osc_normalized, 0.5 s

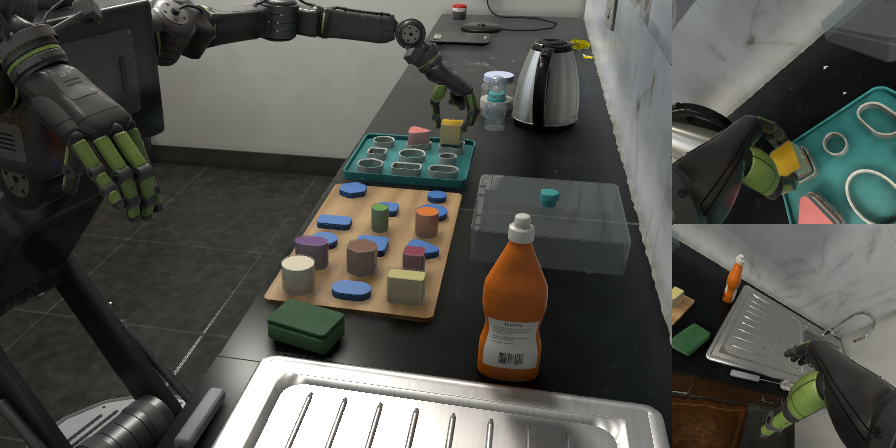R 451 -329 290, 0 0 -100, 100 0 0, 96, tips 15 -12 123, 21 106 124, 4 106 125, -13 107 122, -28 104 102. L 438 695 72, 0 -1 -100, -96 -28 1, 43, tips 14 -18 124, 24 -76 125, 6 -76 125, -10 -43 56, -22 -42 51. Base. Camera 1033 -844 602, -46 78 -43, 87 50 -1

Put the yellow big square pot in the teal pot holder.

[0.000, 0.000, 0.000, 0.000, 0.000, 0.000, -1.00, 0.000, 0.000, 0.000, 0.000, 0.000, 0.000, 0.000, 0.000, 0.000, 0.000, 0.000, 0.000, 0.000, 0.000, 0.000, 0.003, 0.005, -0.083, 0.004, 0.003, 0.008, 0.41, 0.000, 0.000, 0.000, 0.000, 0.000, 0.000, 0.000, 0.000, 0.000, 0.000, 0.000, 0.000, 0.000, 0.000, 0.000, 0.000, 0.000, 0.000]
